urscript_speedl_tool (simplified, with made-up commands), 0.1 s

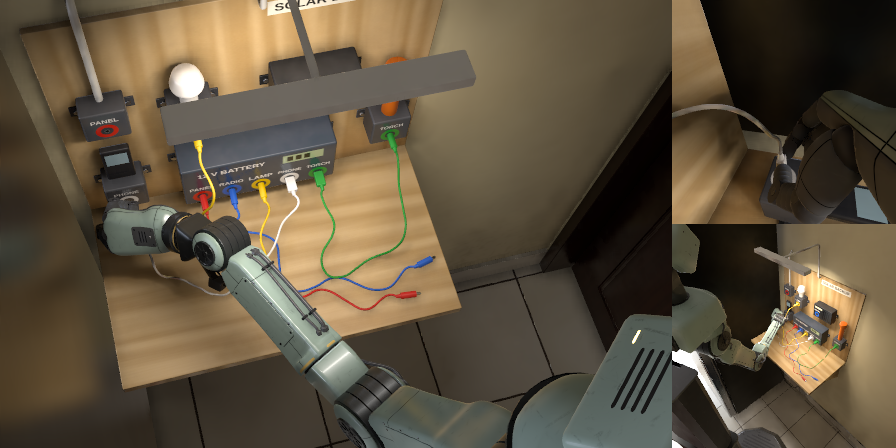R -265 1405 681, -25 63 73, -96 -5 -29, 2, tips 22 40 129, 25 68 131, 8 54 76, -13 51 68. Base. Camera 2405, 6 90 43, 100 -7 0

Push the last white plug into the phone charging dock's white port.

speedl(in_tool([-0.016, 0.001, 0.021, 0.00, 0.00, 0.00]), a=5)
rq_move(255)
set_thumb([0.000, 0.000, 0.000])
set_index([0.000, 0.000, 0.000])
set_middle([0.000, 0.000, 0.000])
set_ring([0.000, 0.000, 0.000])
set_base([0.000, 0.000, 0.00])
